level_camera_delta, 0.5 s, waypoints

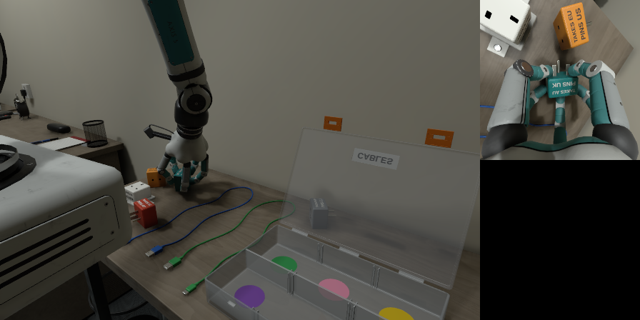R -162 324 754, -24 92 32, 88 6 47, 42, tips 0 -33 146, 32 -9 146, 21 27 147, -12 17 146, -31 -10 146. Base. Camera 1120, -1 35 94, 100 4 0

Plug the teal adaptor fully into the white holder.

R501468499504486501522t500491500i507497500m504506500r489514500l493498500 B500500500
